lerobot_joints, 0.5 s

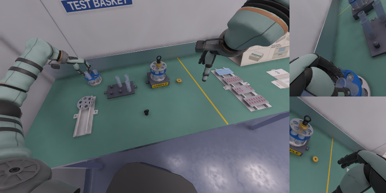R joints 134 63 -99 115 -121 82 -121, 527 -99 230, 0 0 -100, 100 0 0, 81, tips 13 -10 103, 18 89 104, 3 90 105. L joints 41 77 -6 71 122 -90 -12, 562 505 104, 0 -1 -100, -84 54 0, 18, tips 13 -22 105, 18 -53 105, 3 -54 105. Torso joints 159. Base. Camera 198 23 463, 57 19 -80, 24 -97 -6
{"right_j1.pos": 134.3, "right_j2.pos": 63.4, "right_j3.pos": -98.9, "right_j4.pos": 114.9, "right_j5.pos": -120.7, "right_j6.pos": 81.9, "right_j7.pos": -120.8, "right_grip.pos": 100, "right_thumb_x.pos": 12.6, "right_thumb_y.pos": -10.3, "right_thumb_z.pos": 103.3, "right_index_x.pos": 17.8, "right_index_y.pos": 89.0, "right_index_z.pos": 104.3, "right_middle_x.pos": 3.4, "right_middle_y.pos": 89.6, "right_middle_z.pos": 105.3, "left_j1.pos": 40.9, "left_j2.pos": 76.7, "left_j3.pos": -6.2, "left_j4.pos": 71.3, "left_j5.pos": 122.2, "left_j6.pos": -89.6, "left_j7.pos": -11.6, "left_grip.pos": 22, "left_thumb_x.pos": 12.9, "left_thumb_y.pos": -22.4, "left_thumb_z.pos": 104.7, "left_index_x.pos": 18.2, "left_index_y.pos": -52.6, "left_index_z.pos": 105.5, "left_middle_x.pos": 3.4, "left_middle_y.pos": -53.6, "left_middle_z.pos": 105.4, "t1.pos": 159.2, "forward.pos": 0.0, "left.pos": 0.0, "turn_left.pos": 0.0}

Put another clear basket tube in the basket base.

{"right_j1.pos": 134.3, "right_j2.pos": 63.4, "right_j3.pos": -98.9, "right_j4.pos": 114.9, "right_j5.pos": -120.7, "right_j6.pos": 81.9, "right_j7.pos": -120.7, "right_grip.pos": 100, "right_thumb_x.pos": 12.6, "right_thumb_y.pos": -10.3, "right_thumb_z.pos": 103.3, "right_index_x.pos": 17.8, "right_index_y.pos": 89.0, "right_index_z.pos": 104.3, "right_middle_x.pos": 3.4, "right_middle_y.pos": 89.6, "right_middle_z.pos": 105.3, "left_j1.pos": 39.0, "left_j2.pos": 75.1, "left_j3.pos": -5.9, "left_j4.pos": 71.2, "left_j5.pos": 120.3, "left_j6.pos": -87.4, "left_j7.pos": -13.6, "left_grip.pos": 4, "left_thumb_x.pos": 14.6, "left_thumb_y.pos": -34.7, "left_thumb_z.pos": 101.6, "left_index_x.pos": 16.9, "left_index_y.pos": -44.3, "left_index_z.pos": 103.6, "left_middle_x.pos": 4.1, "left_middle_y.pos": -49.4, "left_middle_z.pos": 104.4, "t1.pos": 159.3, "forward.pos": 0.0, "left.pos": 0.1, "turn_left.pos": 0.0}
